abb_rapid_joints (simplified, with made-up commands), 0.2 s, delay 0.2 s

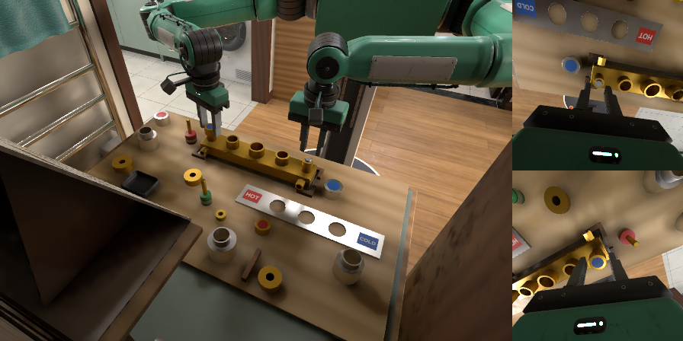R joints 63 69 -59 119 83 -98 75, 486 -365 87, 1 0 -100, -47 -88 0, 43. L joints 96 6 -94 90 -84 87 -106, 534 -96 120, 0 0 -100, -16 -99 0, 26. Torso joints 549. Camera 1076 -76 560, -69 -19 -70, -27 96 1
T_ROB_R: MoveAbsJ [62.5,69.1,-59.4,119.3,83.1,-98.3,75.2], v10, fine, tool0;
T_ROB_R: g_MoveTo 42.7;
T_ROB_L: MoveAbsJ [96.1,5.8,-93.9,89.6,-84.1,86.7,-106.0], v10, fine, tool0;
T_ROB_L: g_MoveTo 26.2;
Set_torso [548.7];

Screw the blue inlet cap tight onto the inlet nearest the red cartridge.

T_ROB_R: MoveAbsJ [64.5,69.5,-61.7,119.3,83.6,-97.4,24.3], v50, fine, tool0;
T_ROB_R: g_MoveTo 43.3;
